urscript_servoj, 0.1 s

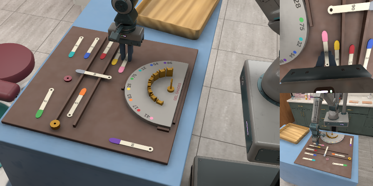R joints 19 41 7 101 -7 39 -91, 566 -129 904, -1 0 -100, 99 -13 -1, 13. Torso joints 563. Camera 401 770 1657, 9 -69 -71, -99 -14 2
servoj([0.3358, 0.7109, 0.1164, 1.7617, -0.1210, 0.6830, -1.5891])
rq_move(225)
set_torso([0.563])

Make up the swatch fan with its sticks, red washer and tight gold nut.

servoj([0.3365, 0.7067, 0.1172, 1.7614, -0.1204, 0.6876, -1.5895])
rq_move(255)
